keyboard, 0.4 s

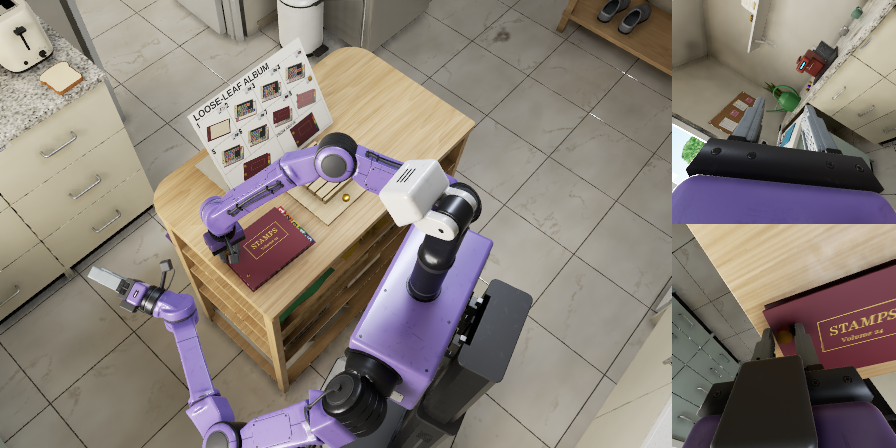R -246 1413 712, 0 100 0, 82 0 57, 31. L -513 1242 566, -91 -20 38, -5 93 37, 52. Base. Camera 1453, 3 87 50, 100 -3 0

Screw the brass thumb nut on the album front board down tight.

R> r1 q51 L> x1
